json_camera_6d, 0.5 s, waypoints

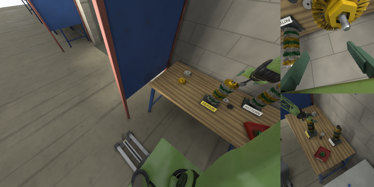R 757 -106 665, 49 1 87, -69 -61 39, 94. Base. Camera 801, 0 -59 -81
{"arm": {"position": [0.757, -0.106, 0.665], "rotation": [-0.535, 0.792, 0.295, -0.688, -0.611, 0.392], "gripper": 0.094}, "base": [0.000, 0.000, 0.000]}

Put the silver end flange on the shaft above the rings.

{"arm": {"position": [0.849, -0.095, 0.727], "rotation": [-0.637, 0.763, 0.108, -0.672, -0.618, 0.408], "gripper": 0.071}, "base": [0.000, 0.000, 0.000]}
